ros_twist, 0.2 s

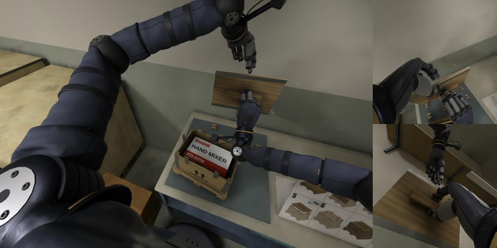R 632 63 389, 96 28 -3, 3 1 100, 19, tips 14 29 124, 23 63 125, 6 63 125, -10 43 56, -22 42 51. L 644 76 504, 6 -42 -91, -99 -11 -1, 18, tips 15 -31 124, 23 -64 125, 6 -64 125, -10 -40 66, -21 -39 59. Base. Camera 120 38 734, 58 33 -74, 49 -87 0

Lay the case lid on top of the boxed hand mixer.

right_twist: {linear: {x: -0.025, y: 0.008, z: 0.001}, angular: {x: -0.05, y: 0.42, z: -0.02}}
right_gripper: {position: 0.004}
right_thumb: {thumb_x: 0.000, thumb_y: 0.000, thumb_z: 0.000}
right_index: {index_x: 0.000, index_y: 0.000, index_z: 0.000}
right_middle: {middle_x: 0.000, middle_y: 0.000, middle_z: 0.000}
right_ring: {ring_x: 0.000, ring_y: 0.000, ring_z: 0.000}
right_little: {little_x: 0.000, little_y: 0.000, little_z: 0.000}
left_twist: {linear: {x: -0.074, y: 0.135, z: 0.071}, angular: {x: 0.03, y: -0.14, z: -0.34}}
left_gripper: {position: 0.011}
left_thumb: {thumb_x: 0.001, thumb_y: -0.015, thumb_z: 0.001}
left_index: {index_x: 0.000, index_y: 0.020, index_z: 0.000}
left_middle: {middle_x: 0.000, middle_y: 0.021, middle_z: 0.000}
left_ring: {ring_x: 0.000, ring_y: 0.000, ring_z: 0.000}
left_little: {little_x: 0.000, little_y: 0.000, little_z: 0.000}
cmd_vel: {linear: {x: 0.000, y: 0.000}, angular: {z: 0.00}}
